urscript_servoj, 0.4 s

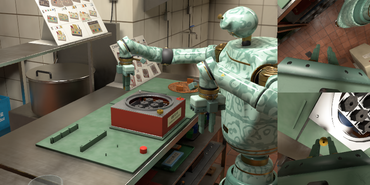R joints 89 37 -60 80 132 -144 -98, 578 -263 1007, 1 -1 -100, -23 97 -1, 25. L joints 97 78 -67 128 152 -134 19, 368 343 1038, 0 0 -100, -99 -13 0, 25. Torso joints 276. Base. Camera 760 1456 1567, -13 -94 -32, -99 14 -1
servoj([1.5531, 0.6434, -1.0483, 1.4020, 2.3102, -2.5051, -1.7183]) # right
rq_move(196) # right
servoj([1.6977, 1.3624, -1.1775, 2.2366, 2.6508, -2.3429, 0.3319]) # left
rq_move(196) # left
set_torso([0.276])
set_base([0.000, 0.000, 0.0000])

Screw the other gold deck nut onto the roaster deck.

servoj([1.6379, 0.8695, -1.1892, 1.7092, 2.4532, -2.4035, -1.6403]) # right
rq_move(209) # right
servoj([1.7015, 1.3616, -1.1777, 2.2365, 2.6552, -2.3473, 0.3360]) # left
set_torso([0.275])
